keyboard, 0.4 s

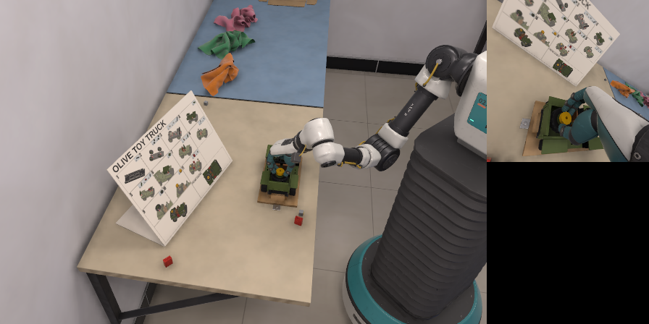R 111 985 968, 1 100 0, -85 1 53, 23, tips 15 28 124, 24 65 125, 6 66 125, -10 40 62, -21 40 56. Base. Camera 1877, -1 70 72, 100 1 0

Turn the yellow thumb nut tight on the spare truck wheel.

> a1 q34 middle 0 1 0
